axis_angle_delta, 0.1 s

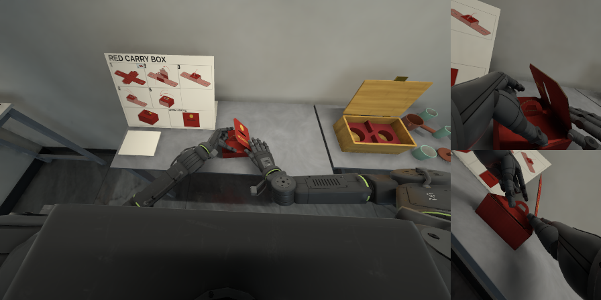R 373 -108 807, 36 10 -93, 89 25 38, 25, tips 47 87 63, 23 120 82, 4 129 86, -15 121 82, -33 103 71. L 444 -13 861, 23 -84 -49, -97 -16 -19, 59, tips 12 10 103, 13 -85 105, 5 -37 62, -8 -34 55, -18 -33 50. Base. Camera 117 2 1376, 47 2 -88, 4 -100 0

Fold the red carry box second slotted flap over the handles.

right position: 0.0 0.0 0.0; rotation: -0.71 0.57 0.42 0.1; gripper: 2.4; thumb: 0.0 0.0 0.0; index: 0.1 -0.1 0.1; middle: 0.0 0.0 0.0; ring: 0.0 -0.1 0.0; little: 0.0 0.0 0.0
left position: -0.6 0.0 0.0; rotation: 0.33 -0.26 0.91 1.7; gripper: 5.9; thumb: 0.0 0.0 0.0; index: 0.0 -0.3 -0.1; middle: 0.0 0.0 -0.1; ring: 0.0 0.0 0.0; little: 0.0 0.0 0.0
base: 0.0 0.0 0.0
